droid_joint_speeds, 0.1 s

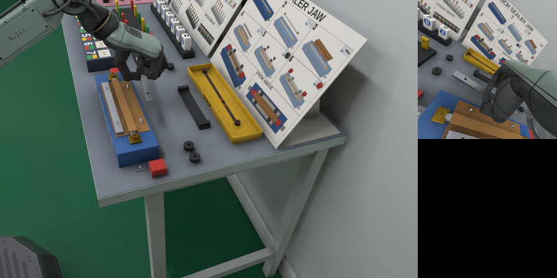R joints -2 9 107 -12 -78 18, 640 -2 877, 4 -1 -100, 96 -29 4, 3, tips 22 39 128, 24 69 130, 8 54 76, -13 51 67. Torso joints 667. Base. Camera 375 -690 1361, 42 61 -68, 86 -51 7

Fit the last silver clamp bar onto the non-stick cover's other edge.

[0.44, -0.27, 0.33, 0.52, -0.04, -0.66, 1.00, 0.000, 0.000, 0.000, 0.000, 0.000, 0.000, 0.000, 0.000, 0.000, 0.000, 0.000, 0.000, 0.000, 0.000, 0.000, 0.00]
